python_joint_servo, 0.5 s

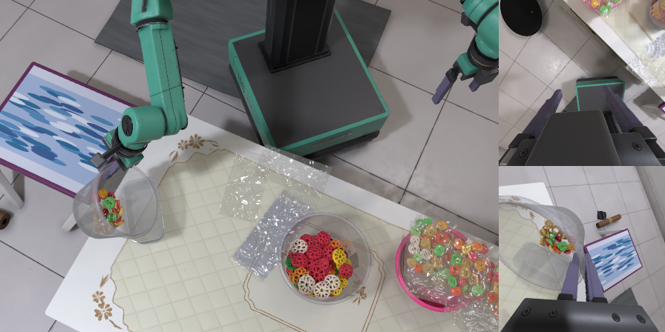R joints -32 56 12 87 27 -70 -108, 258 -642 194, -8 -51 -86, -92 -28 26, 10. L joints 61 52 -77 128 70 -93 74, 389 127 308, 0 0 -100, 0 -100 0, 80. Torso joints 592. Camera 753 -494 1282, -34 14 -93, 35 94 1
right.servo_j([-0.552, 0.973, 0.211, 1.525, 0.464, -1.229, -1.885])
right.gripper.move(0.010)
left.servo_j([1.063, 0.902, -1.345, 2.229, 1.217, -1.617, 1.284])
left.gripper.move(0.080)
torso.move(0.592)

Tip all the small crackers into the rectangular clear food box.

right.servo_j([-0.513, 0.955, 0.032, 1.335, 0.134, -1.026, -1.744])
right.gripper.move(0.007)
left.servo_j([1.063, 0.903, -1.345, 2.229, 1.217, -1.616, 1.284])
